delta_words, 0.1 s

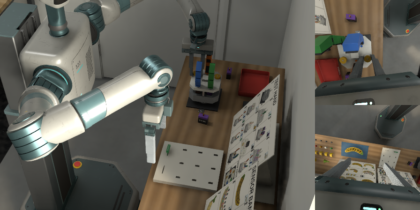R -13 1020 936, 0 100 0, 22 0 98, 128. L 156 1310 1604, 0 100 0, -99 0 15, 32. Base. Camera 1435, -1 68 73, 100 1 0

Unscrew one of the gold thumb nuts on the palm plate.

R right 0 tipaway 0 L right 0 cw 26 open 7 B500500500
